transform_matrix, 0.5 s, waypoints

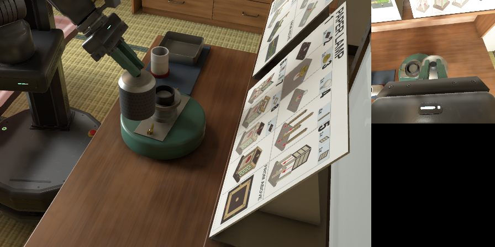R 501 481 284, 18 69 -70, 97 -25 0, 17. Camera 1293 582 849, -74 2 -68, -2 100 5
matrix: 0.175 0.967 0.182 0.501 0.675 -0.253 0.693 0.481 0.717 0.001 -0.697 0.284; gripper: 0.017

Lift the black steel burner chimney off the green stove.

matrix: 0.269 0.921 0.282 0.586 0.644 -0.390 0.659 0.428 0.716 0.004 -0.698 0.214; gripper: 0.008
